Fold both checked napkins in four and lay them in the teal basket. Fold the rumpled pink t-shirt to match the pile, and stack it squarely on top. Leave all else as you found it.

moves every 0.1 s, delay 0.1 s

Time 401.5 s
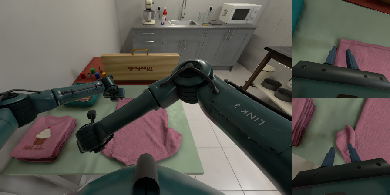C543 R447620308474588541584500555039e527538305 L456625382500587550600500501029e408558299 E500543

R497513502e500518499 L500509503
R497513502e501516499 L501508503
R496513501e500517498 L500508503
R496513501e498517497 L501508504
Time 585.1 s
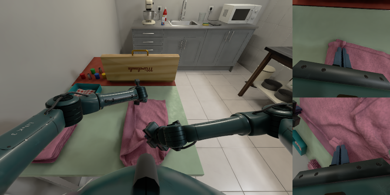C543 R500625315462582541567556451002e596565295 L482630385480577560597524501002e438565305 E500543

hold
hold
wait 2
R501502500 L502500500
R504505500e502497500 L503501500
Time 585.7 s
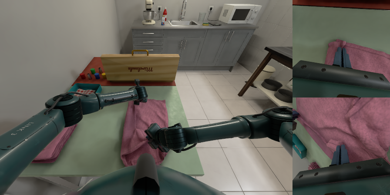C543 R501628315462583542565556449002e596567294 L482630385480577560597524501002e438565305 E500543

R505506499e503498499 L504501500
R504504500e503500498 L503501500
R504503499 L503500500
R503502500500501500510 L502500500499500500510
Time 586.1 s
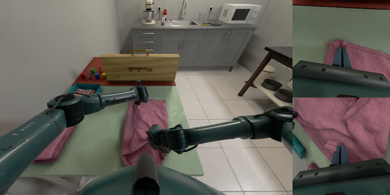C543 R503629315462583542565556449002e597566294 L484630385480577560597524501002e439565305 E500543

R502501499500500500506 L502500500499500500506
R501500500500500500506 L502499500500500500507
R501500499
R501499499500500500511 L501499500500500500506
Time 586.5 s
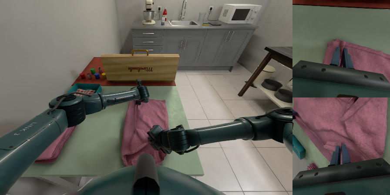C543 R504630315462583542565556449009e598566293 L485630385480578560597524501012e440565305 E500543

R501499499 L501499500
R502499499 L502498500
R503498498 L503497500
R504497497500500500504 L505497500500500500504
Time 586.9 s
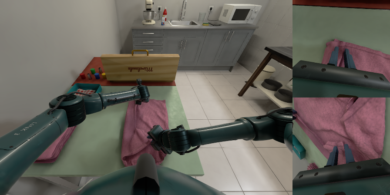C543 R504630314462583542565556449020e599566293 L485630385480578560597524501018e441565305 E500543

R505496496 L505496500
R506495496 L505495500
R506493497 L504493499
R505490498500500500504 L503492498
